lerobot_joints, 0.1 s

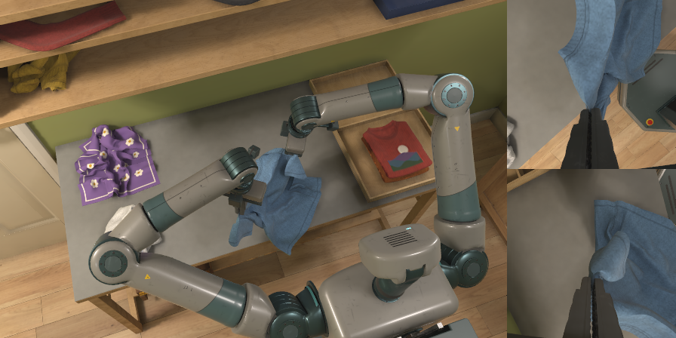R joints 131 9 -104 98 -63 77 21, 539 57 1049, 21 2 -98, -87 47 -18, 4. L joints 131 54 -94 130 125 -97 42, 396 255 1049, 4 1 -100, -56 -83 -3, 2. Torso joints 553. Base. Camera -106 368 2191, 47 -14 -87, -30 -95 -1
{"right_j1.pos": 130.7, "right_j2.pos": 9.3, "right_j3.pos": -103.9, "right_j4.pos": 98.5, "right_j5.pos": -62.9, "right_j6.pos": 76.7, "right_j7.pos": 20.8, "right_grip.pos": 3, "left_j1.pos": 131.2, "left_j2.pos": 54.3, "left_j3.pos": -94.4, "left_j4.pos": 129.6, "left_j5.pos": 124.7, "left_j6.pos": -96.9, "left_j7.pos": 42.2, "left_grip.pos": 2, "t1.pos": 553.1, "forward.pos": 0.0, "left.pos": 0.0, "turn_left.pos": 0.0}

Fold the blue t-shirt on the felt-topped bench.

{"right_j1.pos": 134.3, "right_j2.pos": 12.2, "right_j3.pos": -100.6, "right_j4.pos": 101.3, "right_j5.pos": -59.6, "right_j6.pos": 81.1, "right_j7.pos": 16.4, "right_grip.pos": 1, "left_j1.pos": 134.3, "left_j2.pos": 53.2, "left_j3.pos": -91.2, "left_j4.pos": 127.4, "left_j5.pos": 128.4, "left_j6.pos": -100.1, "left_j7.pos": 33.0, "left_grip.pos": 1, "t1.pos": 553.0, "forward.pos": 0.0, "left.pos": -0.2, "turn_left.pos": 0.0}
